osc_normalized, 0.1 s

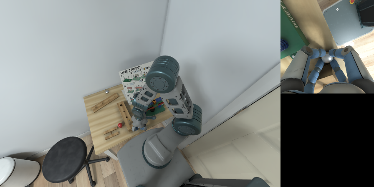R 273 -8 18, 0 0 -100, -31 95 0, 25, tips 0 -19 157, 19 0 157, 0 25 158, -25 0 158. Base. Head -28 52. Camera 6 128 794, 54 -29 -79, -47 -88 0

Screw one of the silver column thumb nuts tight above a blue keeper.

[-0.003, -0.003, 0.054, 0.000, 0.000, 0.000, 0.87, 0.000, 0.000, 0.000, 0.000, 0.000, 0.000, 0.000, 0.000, 0.000, 0.000, 0.000, 0.000, 0.000, 0.000, 0.000, 0.000, 0.000]
